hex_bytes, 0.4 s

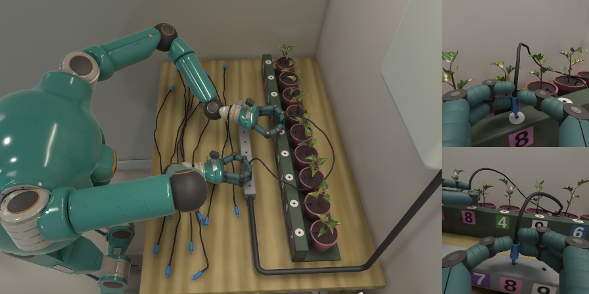R 88 931 659, 98 5 17, 17 -14 -97, 6, tips 0 -12 130, 12 11 131, -12 11 132. L 197 889 793, 96 1 -29, -29 11 -95, 4, tips 0 11 129, 12 -9 130, -12 -11 132. Base. Camera 1009, 0 78 62, 100 1 0

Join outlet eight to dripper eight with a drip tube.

7997EE831800800800FFF8008477D78007C27E18007CE7E279A80982580380980DFFF800800800800800800800800800800800800
